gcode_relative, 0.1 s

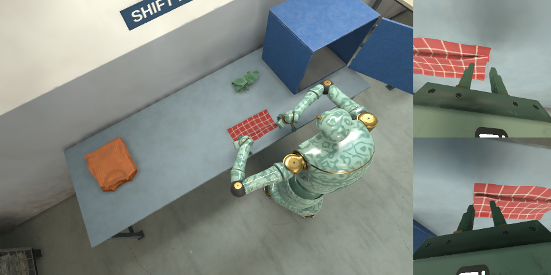R 427 51 75, 40 10 -91, -34 94 -4, 35. L 429 359 76, 41 -5 -91, 17 99 3, 35. Base. Camera -42 685 1547, 39 -9 -92, -47 -88 -11

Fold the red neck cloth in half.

T1 G91 G1 X-0.1 Y1.6 Z-2.4 A0.9 B-1.0 C-3.3 S35.0
T2 G91 G1 X0.8 Y-1.0 Z-2.8 A-1.0 B-0.7 C2.2 S35.0
